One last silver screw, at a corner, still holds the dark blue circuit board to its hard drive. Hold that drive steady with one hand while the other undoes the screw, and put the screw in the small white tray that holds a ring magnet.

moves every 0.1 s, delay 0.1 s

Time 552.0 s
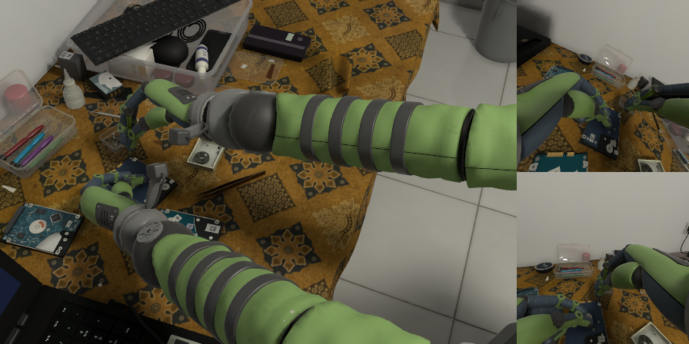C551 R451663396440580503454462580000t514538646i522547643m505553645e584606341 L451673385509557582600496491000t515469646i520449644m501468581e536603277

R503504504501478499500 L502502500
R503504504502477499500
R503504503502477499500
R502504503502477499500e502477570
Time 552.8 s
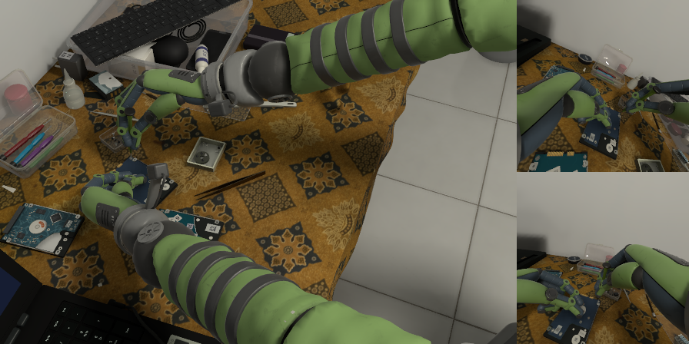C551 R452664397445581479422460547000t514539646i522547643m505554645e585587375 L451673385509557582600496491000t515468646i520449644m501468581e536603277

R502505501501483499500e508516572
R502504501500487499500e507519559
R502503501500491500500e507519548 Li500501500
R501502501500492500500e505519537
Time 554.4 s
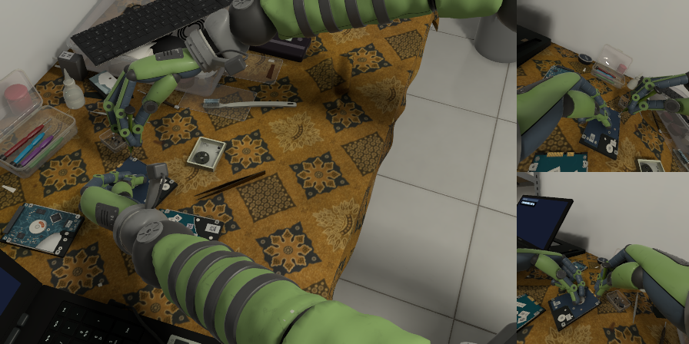C551 R453664398463583458409458499000t514539646i522547643m505553645e585604404 L451673385509557582600496492000t515469646i520449644m501468581e536603277

Rt502517498i499493497m501484492
hold
hold
hold
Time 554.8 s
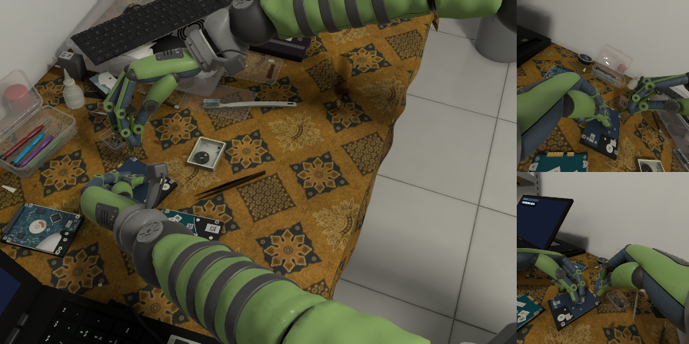C551 R453664399463583458409458498000t514538646i523546643m507553645e585604404 L451673385509557582600496492000t515469646i520449644m501468581e536603277

R502497498
R503493498
R503492498
R502491499
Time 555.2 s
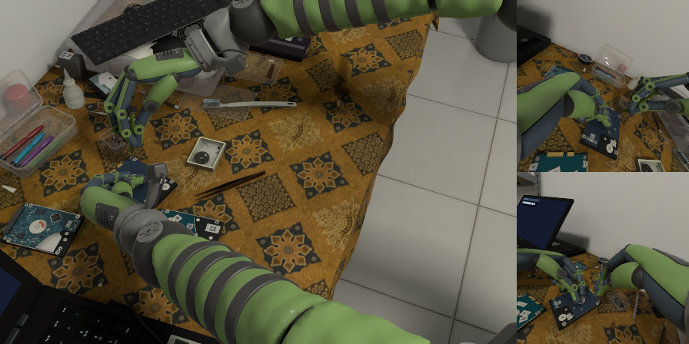C551 R453663398463583458409459498000t514538646i523546643m507553645e585603404 L451673385509557582600496492000t515469646i520449644m501468581e536603277

hold
R501496500
hold
Lt497500500
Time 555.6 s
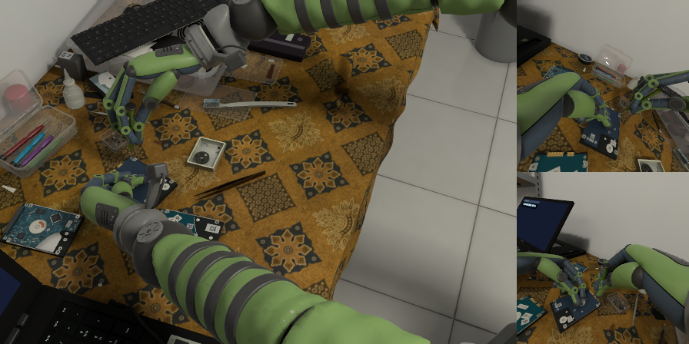C551 R453662398463583458409459498000t514537646i523546643m507553645e585602403 L451673385509557582600496492000t515469646i520449644m501468581e536603277

hold
R502499500
hold
L501501500t497500499
hold
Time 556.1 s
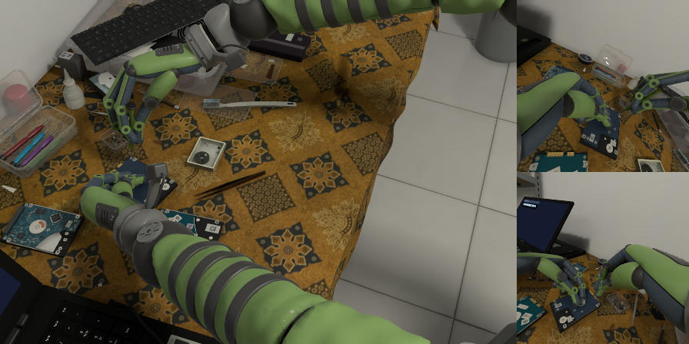C551 R453661398463583458409459498000t514537646i523546643m507553645e585602403 L451673385509557582600496491000t515468646i520449644m501468581e536603277

Rt503519497i498495497m498484491 L501502500
R501499500500502500500
R500500501499505500500
R499500501499510500500
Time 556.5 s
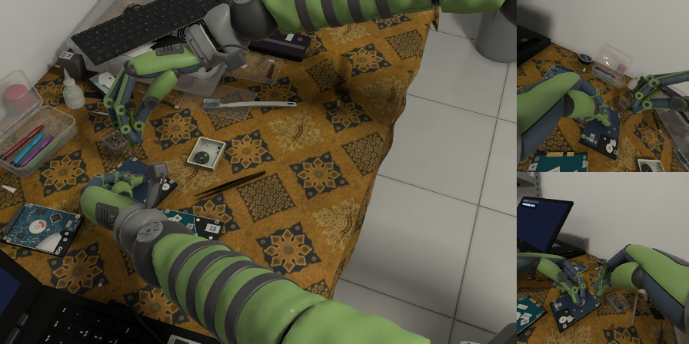C551 R453661398463583458409459499000t514538646i523546643m505552644e586602403 L451673385509557582600496491000t515467646i520449644m501468581e536603277

R500500500498517501500e508480506 Lt497502500
R501500498498519501500
R503499498498517500500
R503499497499513500500e507491509
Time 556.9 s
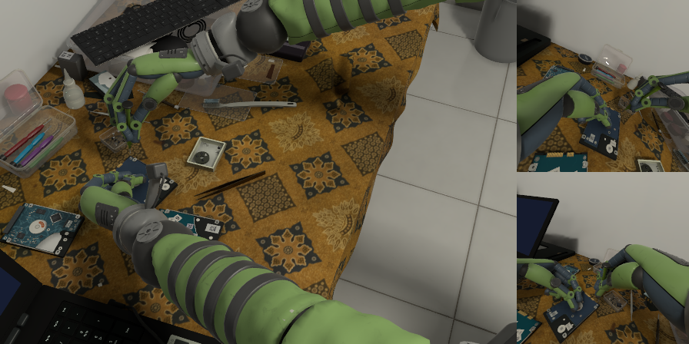C551 R452662399455582464411458516000t514538646i523546643m505552644e588596405 L451673385509557582600496491000t515468646i520449644m501468581e536603277

R502499498499511500500e505496508
R503502496499509499500
R504504494499509498500e497489480
R504502495499509499500
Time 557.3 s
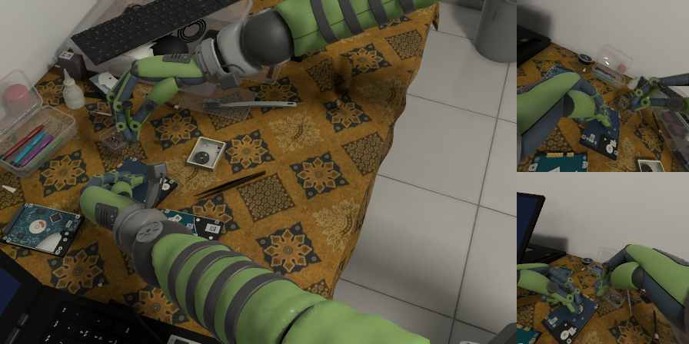C551 R452662398452582468413459528000t514538646i523546643m505552644e590593408 L451673385509557582600496492000t515468646i520449644m501468581e536603277

R503499497500510500500
R501497500499512501500
R501497499499515501500
R501498498498519501500
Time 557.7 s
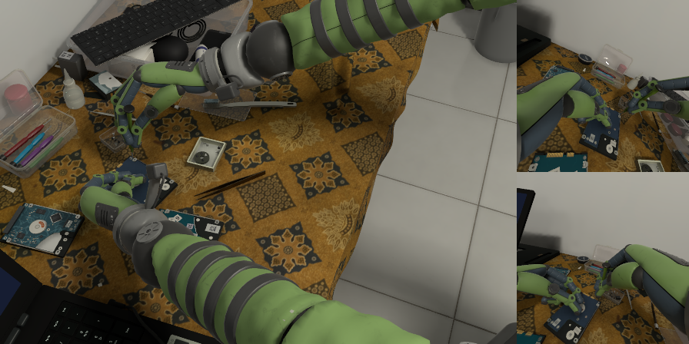C551 R452663397449582473416460538000t514538646i523546643m505552644e588587395 L451673385509557582600496492000t515468646i520449644m501468581e536603277

R500497497499522501500
R500497497498525501500
R499497496498529500500
R499496495498532501500
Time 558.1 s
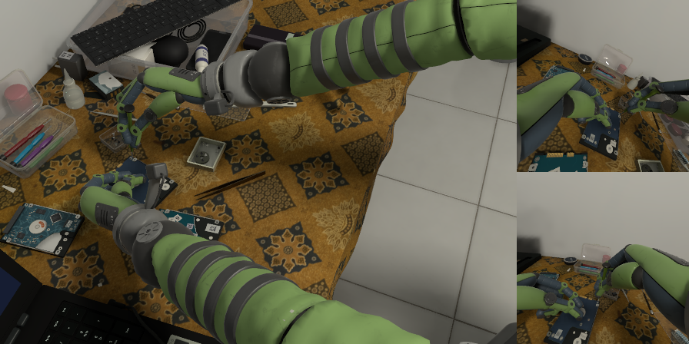C551 R452663398444581484428461558000t515538646i523547643m505552644e585587371 L451673385509557582600496491000t515468646i520449644m501468581e536603277

R499495493498531501500
R499496492498528502500
R499498493498521501500 L502501500
R499502495499515501500
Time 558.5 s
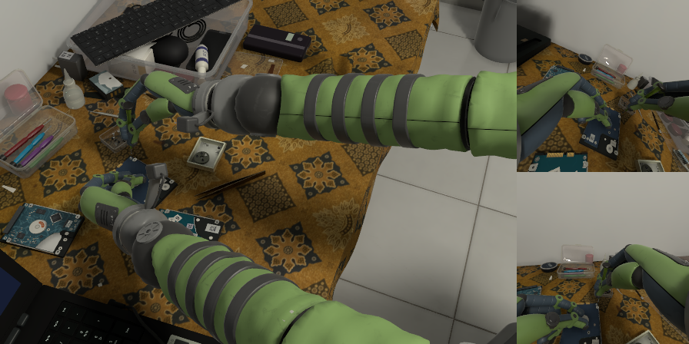C551 R452662397440580501451463579000t515538646i523547643m505552644e584599346 L451673385509557582600496491000t515468646i520449644m501468581e536603278

R500503497 L502502500
R501504499 Lt498501499
R501504500
R501503501
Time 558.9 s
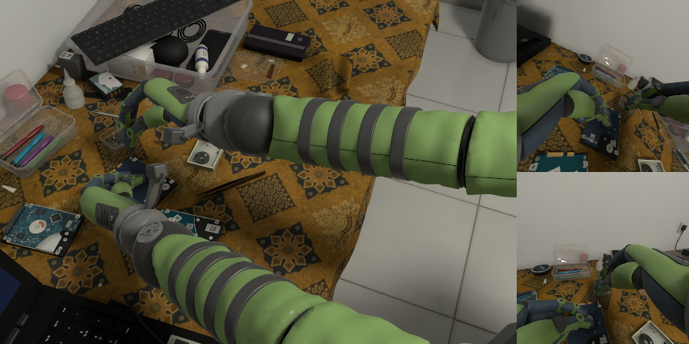C551 R451663396440580506459463584000t515538646i523547643m505552644e584607340 L451673385509557582600496491000t515468646i520449644m501468581e536603277

hold
hold
L501501500t497503500
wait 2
L502502500
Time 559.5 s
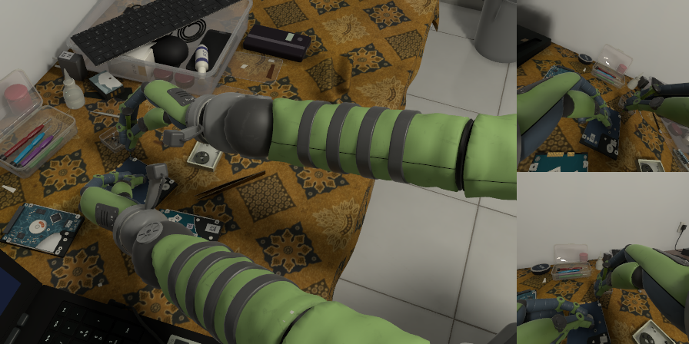C551 R451663396440580507459463584000t515538646i523547643m505552644e584608340 L451673385509557582600496492000t515468646i520449644m501468581e536603277

hold
L502502500t497502499
hold
hold
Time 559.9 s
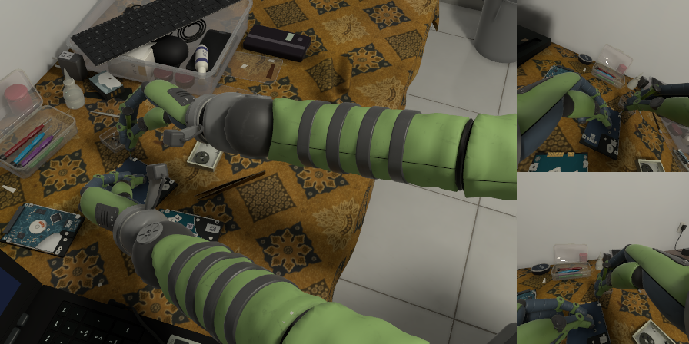C551 R451663396440580507460463584000t515538646i523547643m505552644e584608340 L451673385509557582600496491000t515468646i520449644m501468581e536603277

hold
hold
hold
Lt496503500
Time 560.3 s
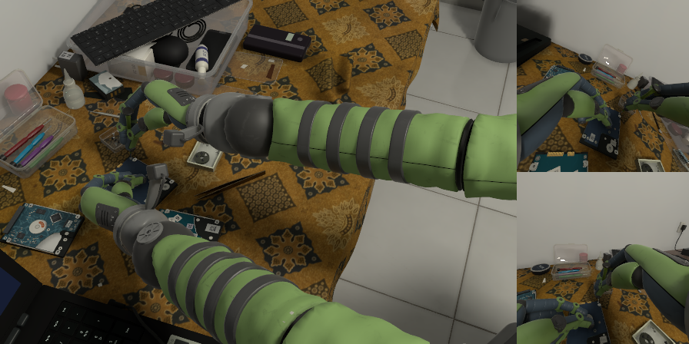C551 R451663396440580507460463584000t515538646i523547643m505552644e584608340 L451673385509557582600496491000t515468646i520449644m501468581e536603277

hold
hold
Lt496502499
hold
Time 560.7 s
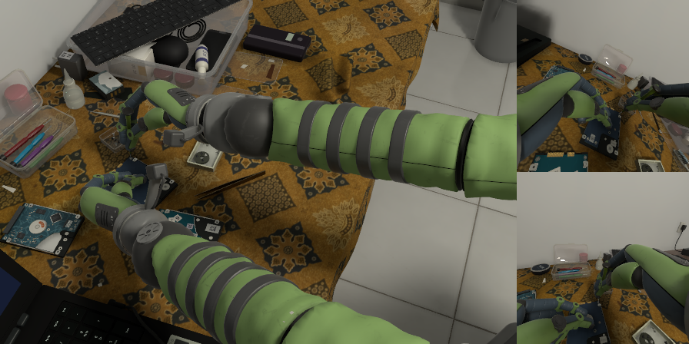C551 R451663396440580507460463584000t515538646i523547643m505552644e584608340 L451673385509557582600496492000t515469646i520449644m501468581e536603277

hold
hold
hold
hold
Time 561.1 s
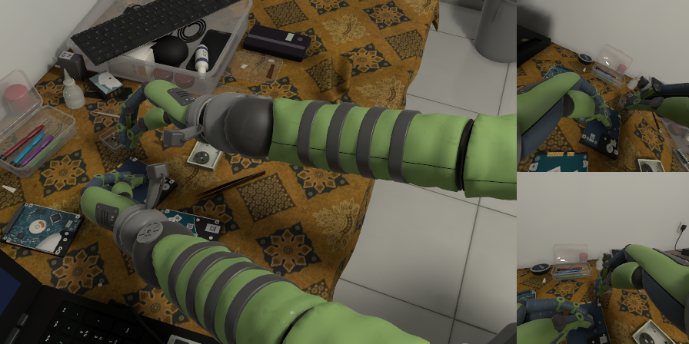C551 R451663396440580507460463584000t515538646i523547643m505552644e584608340 L451673385509557582600496491000t515468646i520449644m501468581e536603277

hold
hold
hold
hold
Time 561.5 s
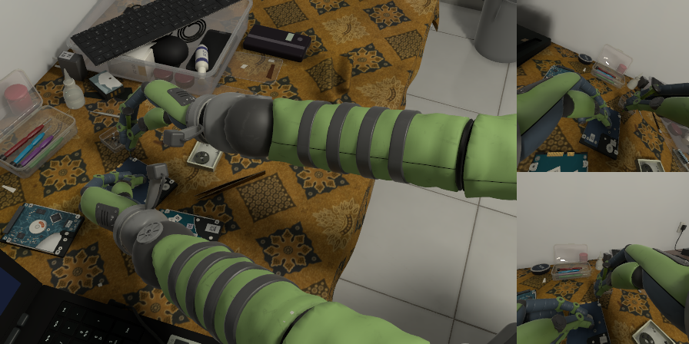C551 R451663396440580507460463584000t515538646i523547643m505552644e584608340 L451673385509557582600496491000t515468646i520449644m501468581e536603277

hold
hold
hold
hold
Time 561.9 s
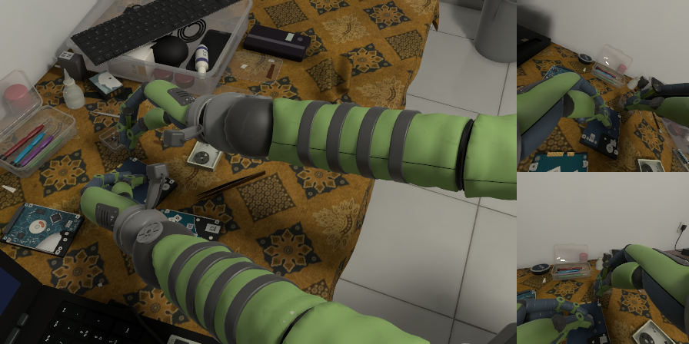C551 R451663396440580507460463584000t515538646i523547643m505552644e584608340 L451673385509557582600496491000t515468646i520449644m501468581e536603277

Rt501519497m500485492
hold
hold
hold
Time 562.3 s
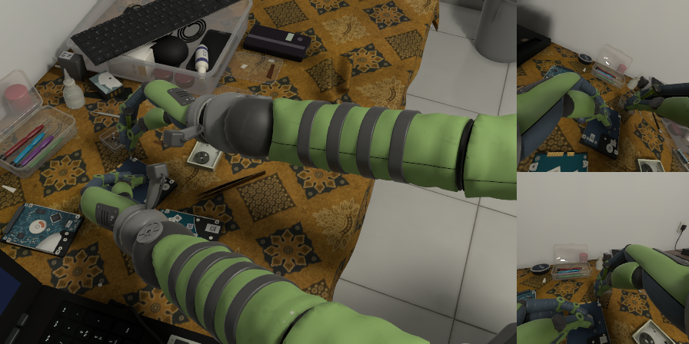C551 R451663396440580507460463584000t514538646i523546643m505553644e584608340 L451673385509557582600496491000t515468646i520449644m501468581e536603277

hold
Lt495503500
hold
hold
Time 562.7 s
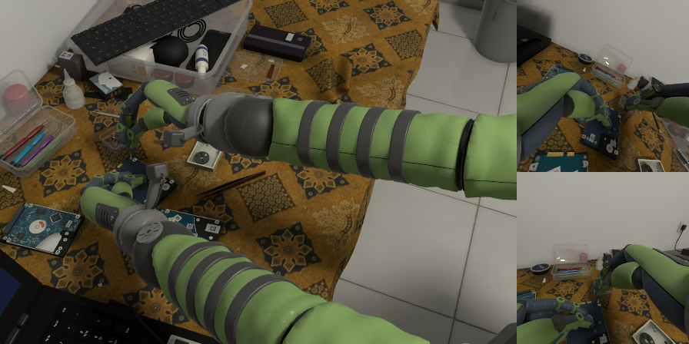C551 R451663396440580507460463584000t514538646i523546643m505553644e584608340 L451673385509557582600496492000t515468646i520449644m501468581e536603277

hold
L502502500t496502499
hold
R501498500
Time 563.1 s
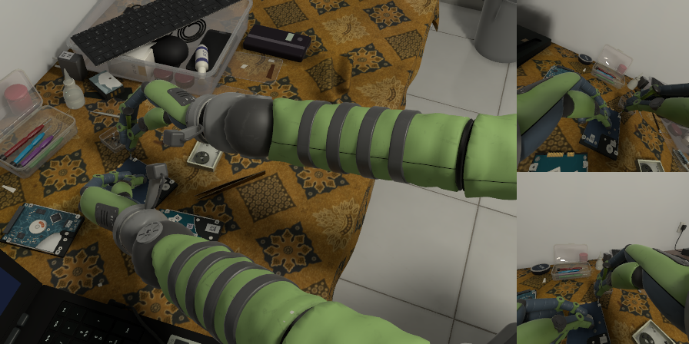C551 R451663396440580507460463584000t514538646i523546643m505553644e584608340 L451673385509557582600496492000t515469646i520449644m501468581e536603277

hold
R501499501
hold
R501500501
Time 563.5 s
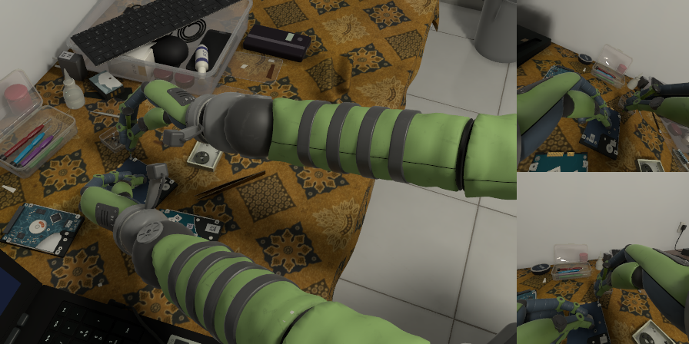C551 R451663396440580507459463584000t514538646i523546643m505553644e584608340 L451673385509557582600496491000t515468646i520449644m501468581e536603277

Lt497502500
hold
hold
hold
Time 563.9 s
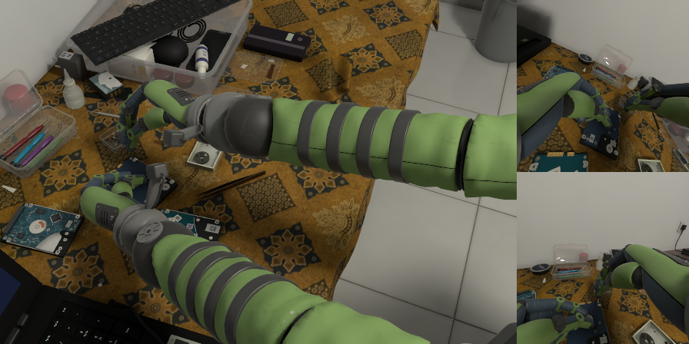C551 R451663396440580507460463584000t514538646i523546643m505553644e584608340 L451673385509557582600496492000t515469646i520449644m501468581e536603277

hold
Lt497502499i499500500
hold
hold
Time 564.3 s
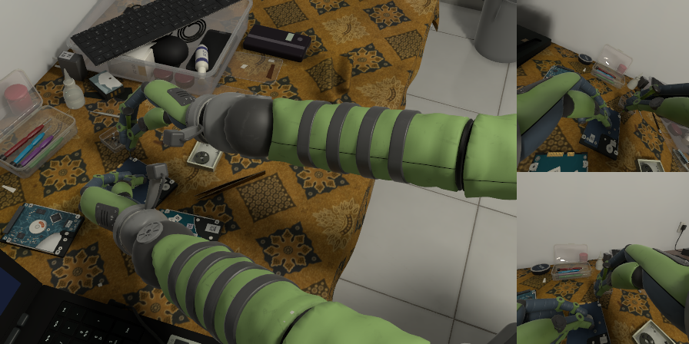C551 R451663396440580507460463584000t514538646i523546643m505553644e584608340 L451673385509557582600496492000t515468646i520449644m501468581e536603277

hold
hold
Li500501500
hold
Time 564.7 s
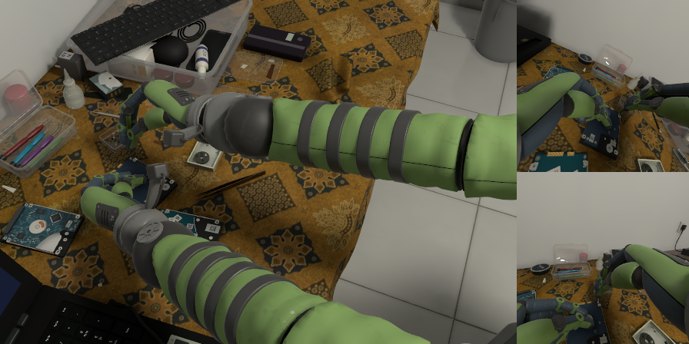C551 R451663396440580507460463584000t514538646i523546643m505553644e584608340 L451673385509557582600496491000t515468646i519449644m501468581e536603277

hold
hold
hold
Li500501499
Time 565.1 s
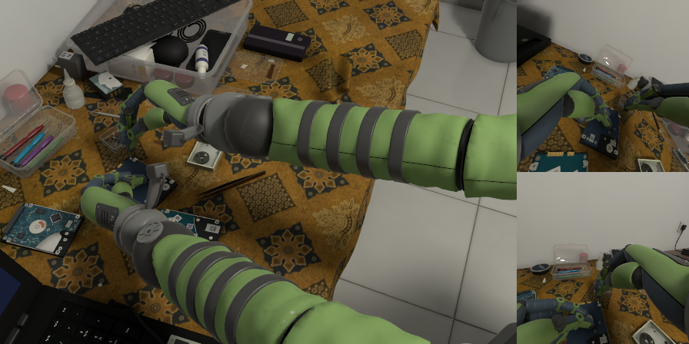C551 R451663396440580507460463584000t514538646i523546643m505553644e584608340 L451673385509557582600496491000t515468646i520449644m501468581e536603277

Lt498502499
hold
hold
hold
